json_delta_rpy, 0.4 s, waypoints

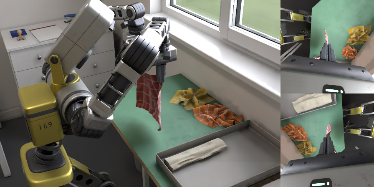R 376 -103 289, 0 0 -100, -100 1 0, 2. L 379 98 291, 0 0 -100, 100 -1 0, 2. Base. Camera -151 -1078 875, 35 79 -50, 90 -44 -5

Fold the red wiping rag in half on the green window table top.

{"right": {"position": {"x": 0.0, "y": 0.0, "z": -2.0}, "rotation": {"roll": -0.2, "pitch": 0.0, "yaw": 0.1}, "grip": 0.00}, "left": {"position": {"x": -1.1, "y": -0.3, "z": -3.6}, "grip": 0.00}}
